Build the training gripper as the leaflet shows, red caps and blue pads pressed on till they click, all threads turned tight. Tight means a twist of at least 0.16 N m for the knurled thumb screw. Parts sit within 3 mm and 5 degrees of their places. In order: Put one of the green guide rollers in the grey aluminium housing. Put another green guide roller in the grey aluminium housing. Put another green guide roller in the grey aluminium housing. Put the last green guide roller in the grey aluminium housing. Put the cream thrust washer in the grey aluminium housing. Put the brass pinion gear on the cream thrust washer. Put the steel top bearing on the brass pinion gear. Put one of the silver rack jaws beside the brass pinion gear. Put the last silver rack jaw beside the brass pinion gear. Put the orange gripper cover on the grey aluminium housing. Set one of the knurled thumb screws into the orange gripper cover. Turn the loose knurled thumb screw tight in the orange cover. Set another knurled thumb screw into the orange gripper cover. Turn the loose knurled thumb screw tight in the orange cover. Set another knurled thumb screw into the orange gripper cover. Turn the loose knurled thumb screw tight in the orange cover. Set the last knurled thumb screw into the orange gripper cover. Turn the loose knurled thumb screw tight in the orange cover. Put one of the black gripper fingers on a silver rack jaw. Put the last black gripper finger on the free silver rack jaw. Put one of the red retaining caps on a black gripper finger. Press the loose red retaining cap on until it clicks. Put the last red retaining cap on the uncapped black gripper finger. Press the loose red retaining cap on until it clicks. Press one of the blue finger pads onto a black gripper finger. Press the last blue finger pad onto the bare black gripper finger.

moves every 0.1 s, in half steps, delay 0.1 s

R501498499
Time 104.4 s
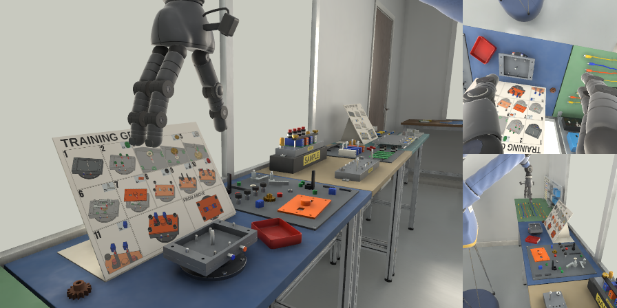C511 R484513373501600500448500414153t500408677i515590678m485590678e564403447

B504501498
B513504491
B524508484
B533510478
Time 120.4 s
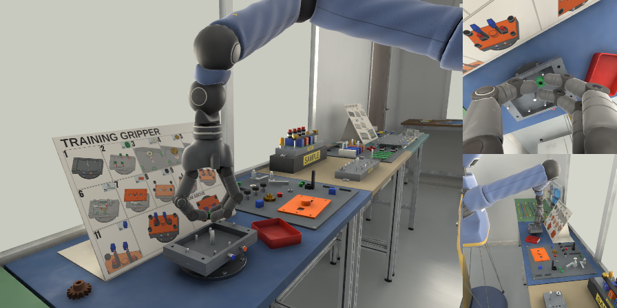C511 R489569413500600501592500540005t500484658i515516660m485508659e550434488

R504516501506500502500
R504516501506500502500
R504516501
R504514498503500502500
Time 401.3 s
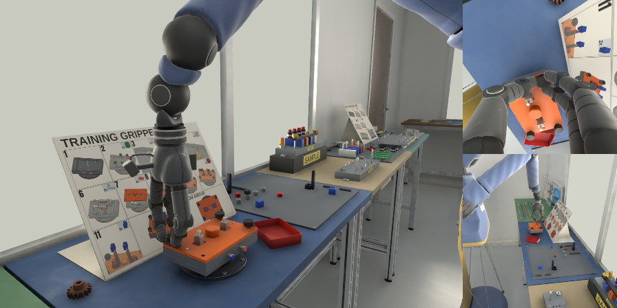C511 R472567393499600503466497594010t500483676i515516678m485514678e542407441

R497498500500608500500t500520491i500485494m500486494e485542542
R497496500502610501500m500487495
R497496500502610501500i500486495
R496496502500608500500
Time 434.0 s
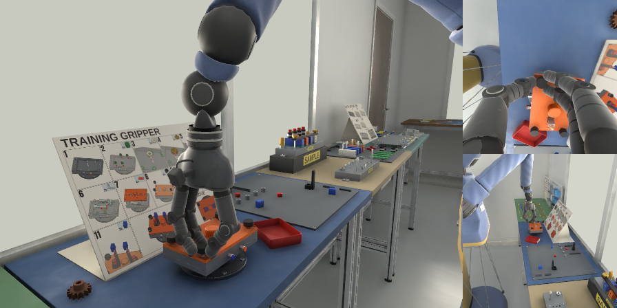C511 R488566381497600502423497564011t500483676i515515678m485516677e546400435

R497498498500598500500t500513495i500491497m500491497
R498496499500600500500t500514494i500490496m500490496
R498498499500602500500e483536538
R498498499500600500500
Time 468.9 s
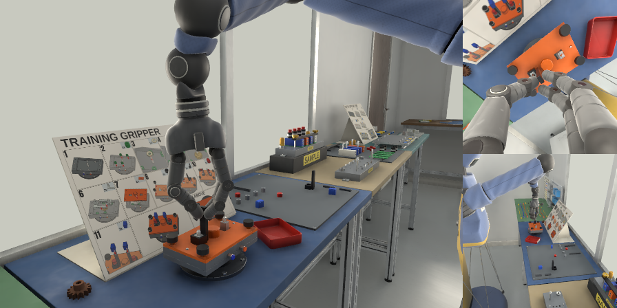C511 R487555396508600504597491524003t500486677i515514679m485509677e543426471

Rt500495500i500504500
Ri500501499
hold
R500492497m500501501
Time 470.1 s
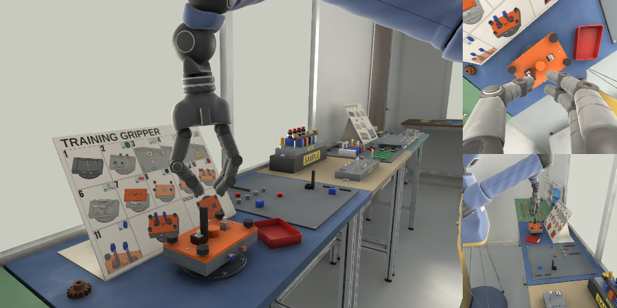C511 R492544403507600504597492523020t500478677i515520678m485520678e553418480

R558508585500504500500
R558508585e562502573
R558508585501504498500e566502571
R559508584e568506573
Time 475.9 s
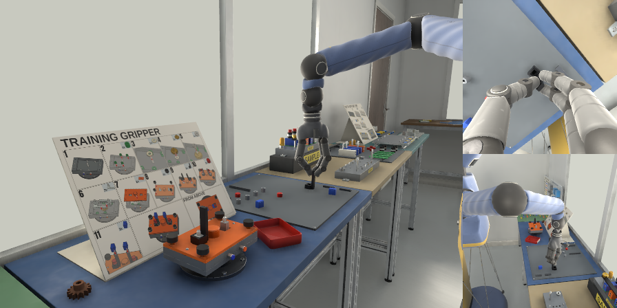C511 R574569526506600500600494505000t500489676i515507676m485510679e669446544

hold
R501488498
R500476497e505490496
R499462494e505482494
R494454488500504500500
R483462469500510500500
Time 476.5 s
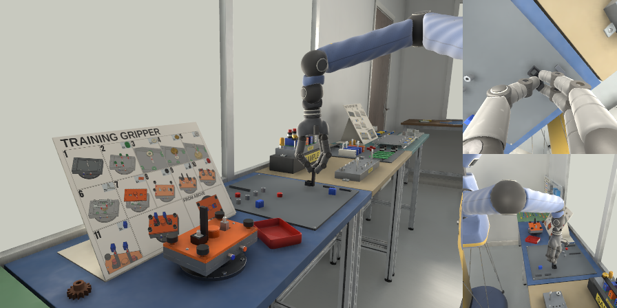C511 R574563526506600500600494505000t500489676i515507676m485510679e670442543

R470476451501518498500
R454484429501526498500e437478497
R445486414498532499500e425478495
R439486405498534499500e422478496
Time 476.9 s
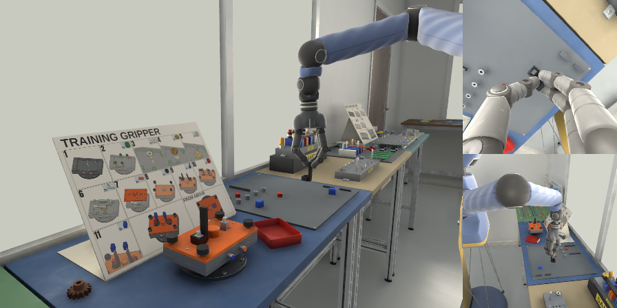C511 R566559514507600500599493489000t500489676i515507676m485510679e657437541

R442486405499536502500e421484492
R442484405499536502500e420488489
R443484408497536500500e417492486
R439486405497536500500e417490484
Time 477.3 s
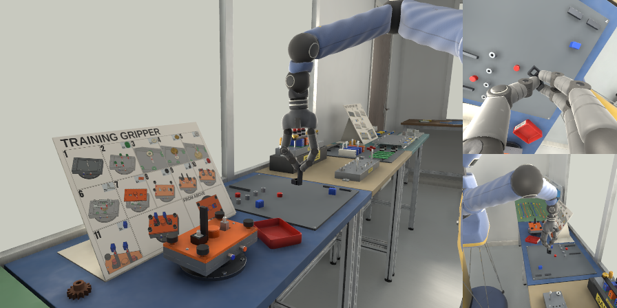C511 R554556494507600499593493463000t500489676i515507676m485510679e637432538

R439486405497534500500e418492482
R442486405497534500500e419494480
R442486405497536500500e419496478
R441486406497536500500e420498473
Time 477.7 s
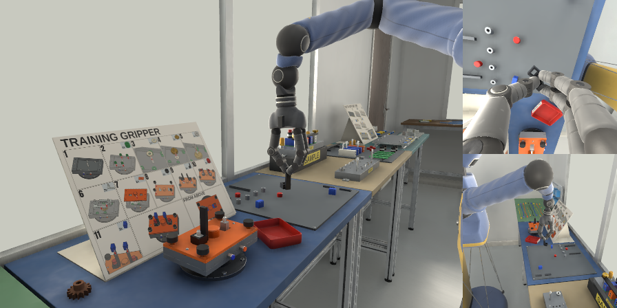C511 R541554474506600496580493440000t500489676i515507676m485510679e617429533

R441486406499536502500e419500470
R441484406499534502500e420500469
R441486406497534500500e422502467
R441488406497536500500e423504463
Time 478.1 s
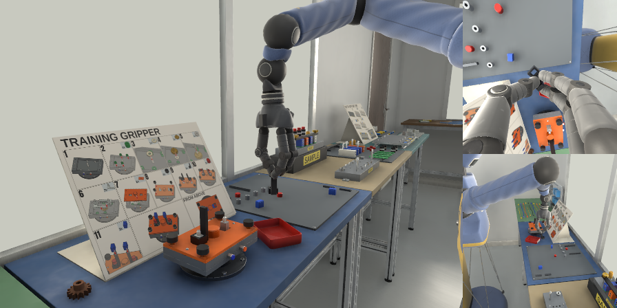C511 R528551454505600495561493421000t500489676i515507676m485510679e598428525

R443486408499536502500e423504458
R443486408499534502500e426506458
R442486405497536500500e424508454
R442486405497536500500e427508454
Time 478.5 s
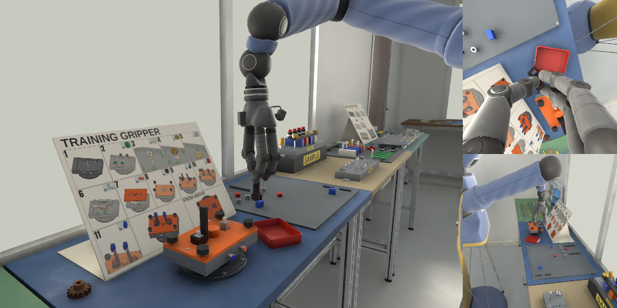C511 R515549434503600493538492408000t500489676i515507676m485510679e580428514

R443486408499534502500e430508451
R446488416499532502500e437510451
R453490423499528502500e446510456
R465492440499522502500e458508465
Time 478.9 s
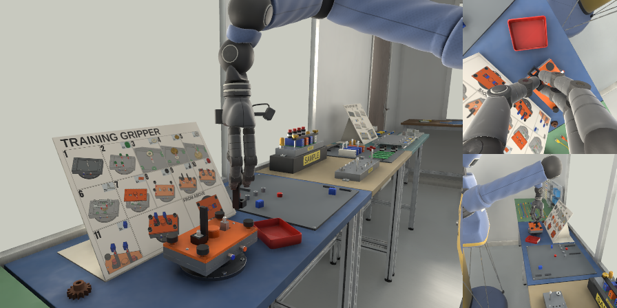C511 R502546416501600492514492401000t500489676i515507676m485510679e566428502

R474494455499516502500
R486502476499508502500
R495510491
R500508497
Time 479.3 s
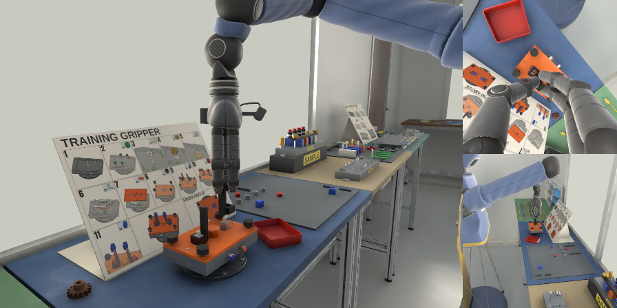C511 R497547408500600492504492400000t500489676i515507676m485510679e561430498

R502504497
hold
hold
R500498497
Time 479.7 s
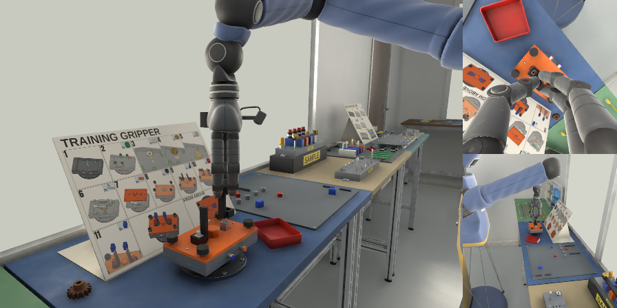C511 R497548408500600491504491400000t500489676i515507676m485510679e561430498

hold
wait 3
R497504498
R494510501500498500500
R494512501
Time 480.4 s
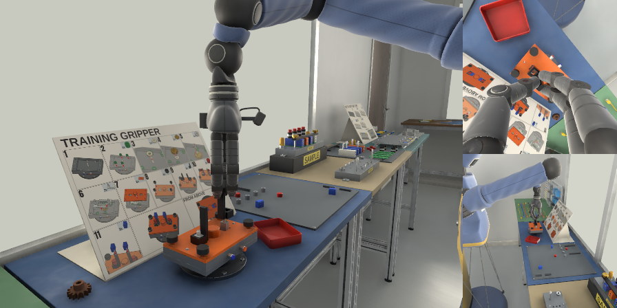C511 R497549408500600491505491401000t500489676i515507676m485510679e560431498

R496510499500498500500
R500510497
R501510496
R501512496
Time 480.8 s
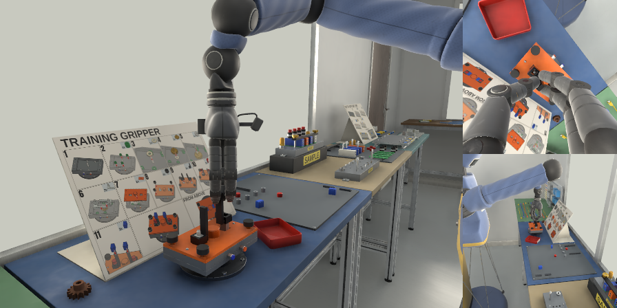C511 R496552409500600491506491401000t500489676i515507676m485510679e559433499

R500512497
R501512498
R501512498
hold
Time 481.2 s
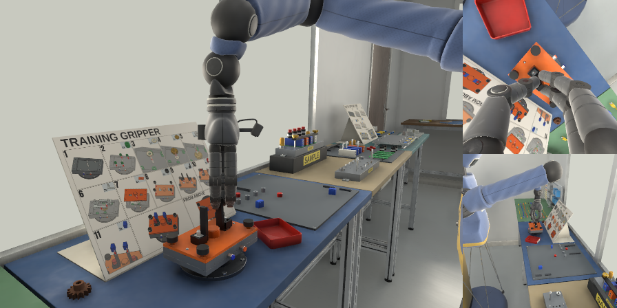C511 R496555409500600491506491401000t500489676i515507676m485510679e559435499

hold
hold
Rt500503499m500494498
Rt500501499m500498499
Rt500499500i500501500m500501500
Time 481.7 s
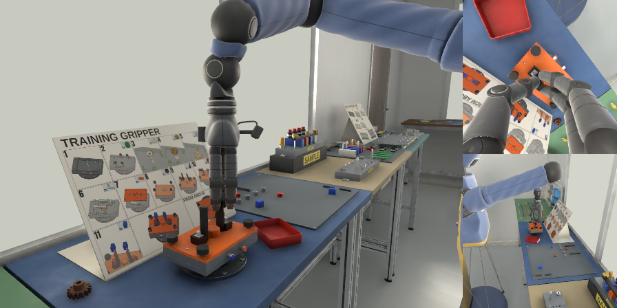C511 R496555409500600491506491401000t500488676i515507676m485510679e558435499

Rt500498500i500503500m500502500
Rt500497500i500504500m500503500
Rt500496500i500505500m500504500
Rt500493500i500508501m500508499
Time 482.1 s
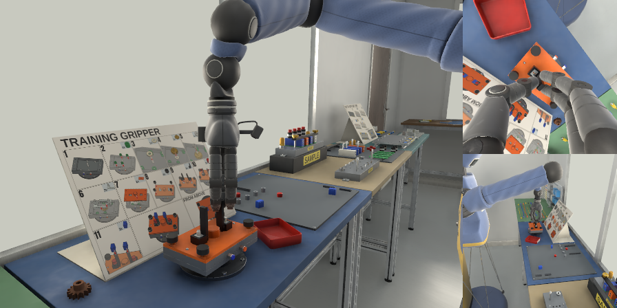C511 R496555409500600491506491401004t500485676i515510676m485513679e558435499

Ri500507501m500506499
Ri500506501
Rt500499500i500503501m500501500
Ri500502501
R501492496
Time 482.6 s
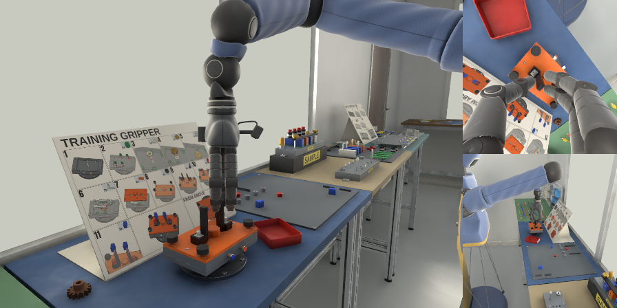C511 R496555409500600491506491401016t500480677i515517678m485519678e558435499

R501484496
R500474497
R501468498e510480497
R502472497
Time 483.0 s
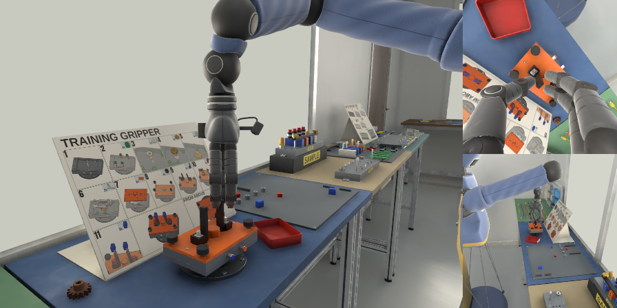C511 R496552409500600491506491401016t500480677i515518678m485519678e560432499

R501480496
R500490497
hold
R500498497
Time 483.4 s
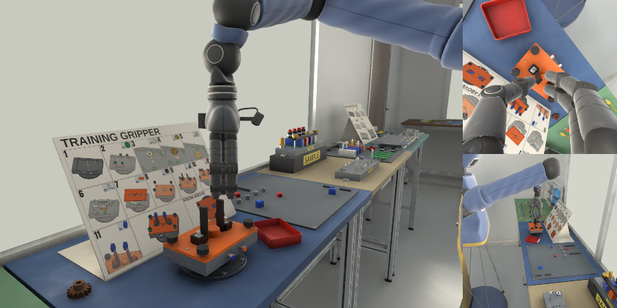C511 R496548409500600491506491401016t500480677i515518678m485519678e561431498

hold
Ri500501500
Rt500490504i500511504m500510504
Rt500468508i500533507m500532507
Rt500445505i500547505m500551506
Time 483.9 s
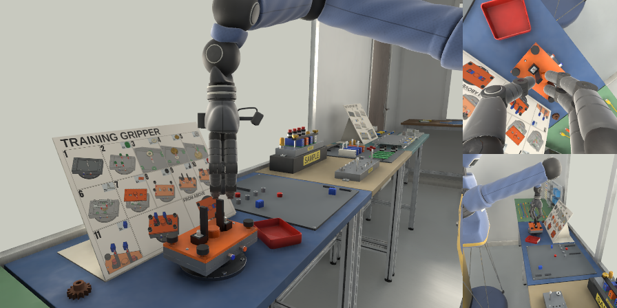C511 R496548409500600491506491401026t500475679i515523680m485523680e561431498

Rt500440497i500553500m500557498
Rt500459493i500543493m500539494
Rt500478493i500529493m500526493
Rt500490496
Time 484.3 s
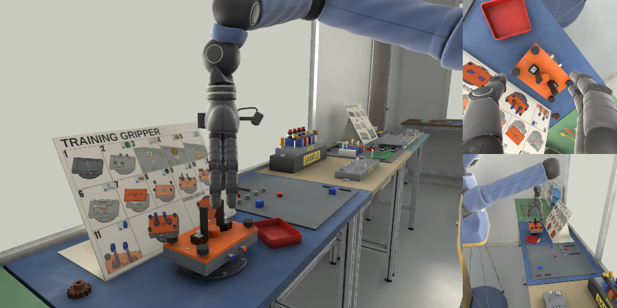C511 R496548409500600491506491401145t500414679i515581682m485581681e561431498

Ri500506498
hold
R500496497t500506500i500495500m500495500
R500488497t500513501i500488500m500488500
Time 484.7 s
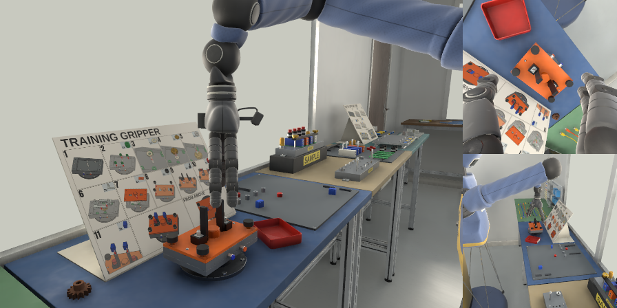C511 R496548409500600491506491401153t500407676i515590678m485590679e561431498

R501478498t500513500
R504474501t500510499i500490499m500491499
R509480512t500507499i500490499m500490499
R517496531t500506500i500489500m500490500
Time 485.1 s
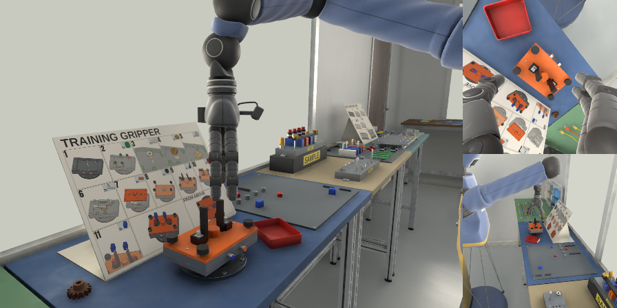C511 R497544409500600491506491401132t500422677i515576678m485577679e563428499

R525512550503498500500t500506500i500488500m500489500e532506534
R535524570t500507500i500488500m500488500e543510546
R540530579503498500500t500507500i500488500m500489500e553514556
R544532584t500508500i500488500m500489500e559520558
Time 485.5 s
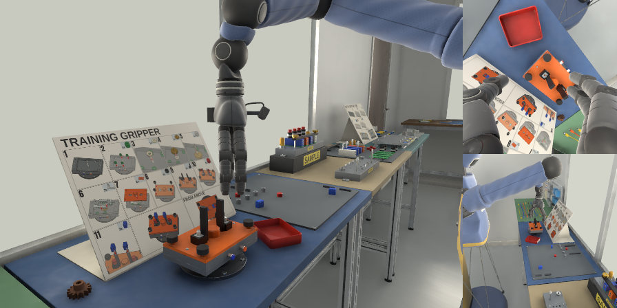C511 R503548422500600492507492401110t500430677i515562678m485563678e572430509

R545530583503500500500t500508500i500488500m500488500e560522556
R544530584504500501500t500509500i500488498m500489500e561520552
R544530584506498499500t500509500i500488492m500488495e562518551
R545530585t500509500i500488487m500488489e565522550
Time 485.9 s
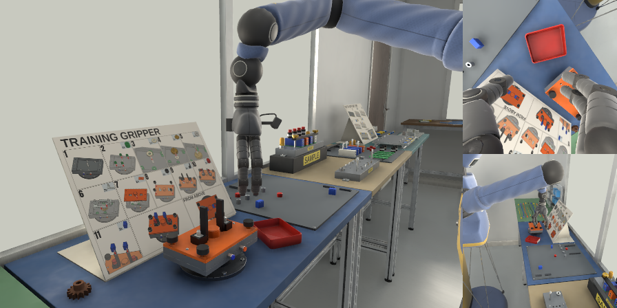C511 R512555441500600494507494400087t500440677i515548677m485550678e586434521

R545530585t500509500i500488484m500488484e567522547
R544530584503498500500t500509498i500489489m500489486
R544530584504498501500t500512491i500489494m500489492
R544530584t500512487i500490499m500489497e567524537
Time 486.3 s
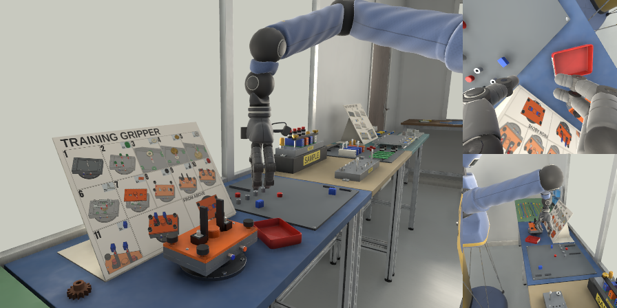C511 R522562460500600495509495401060t500451676i515532661m485534662e601439531

R545532585506500499500t500512484i500495499m500489499e569522535
R542530586t500511489i500495500m500494499e568524533
R544530584503498500500t500509495i500495500m500495500e570526531
R544530584504498501500t500507499i500496500e569526528
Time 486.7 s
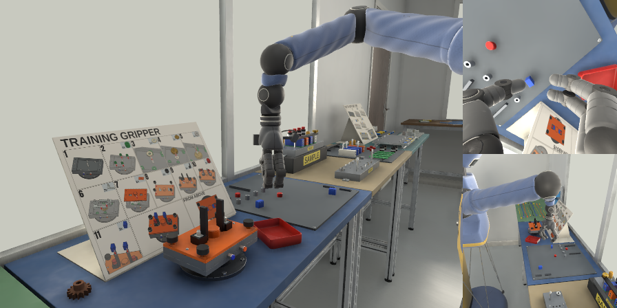C511 R531569480500600497509497400035t500466659i515525660m485523660e617443538

R542530583t500506500e569526525
R540526576504500501500t500506500
R534522567t500503499m500499499
R526518551t500501500m500500499
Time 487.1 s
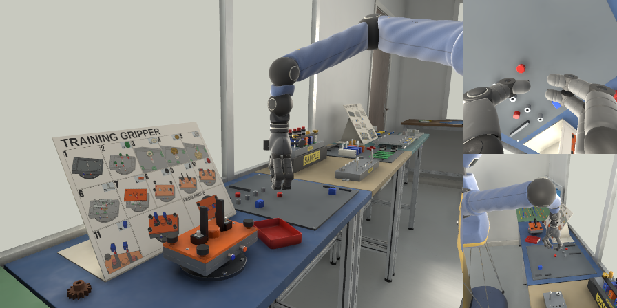C511 R540576497500600499510499401025t500474659i515521660m485521660e631448543

R519514535503498500500i500499500m500499500
R509514517t500502499i500498499m500498499
R502512504503500500500t500501500i500499500m500501501
R500506497t500503499i500499499m500499499
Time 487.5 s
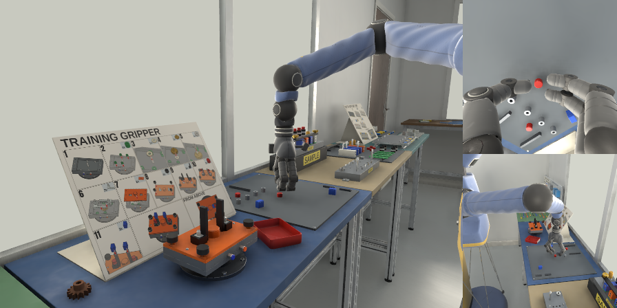C511 R544580504500600500511500401023t500475658i515520660m485520659e634451544

R501502496t500502501i500501501m500501501
Ri500501500
hold
hold
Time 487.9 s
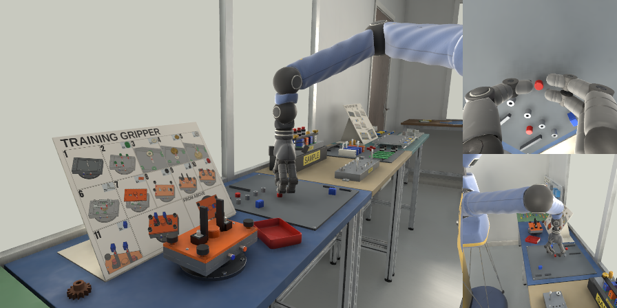C511 R544581504500600500511500401021t500477659i515521660m485521660e634451544

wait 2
R498504499e496500499
R497510498
R497514498
R500518497
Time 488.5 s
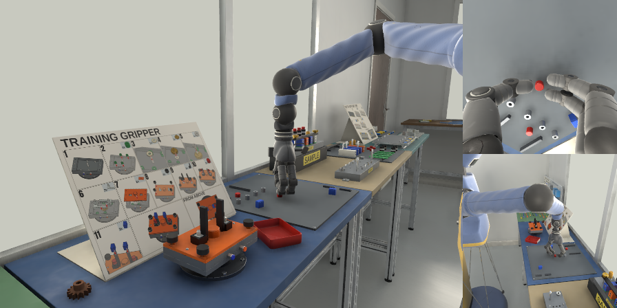C511 R543583504500600500511500401021t500477659i515521660m485521660e632452544

R501514498
R500508497500500500500
hold
hold
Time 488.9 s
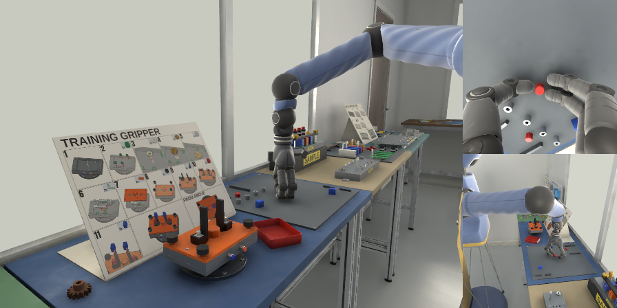C511 R543586504500600500511500401021t500477659i515521660m485521660e632453544

Rt500504500i500496500m500496500
Rt500505500m500495500
Ri500495500
Rt500504500i500496500m500495500
Rt500498500i500496500m500501500
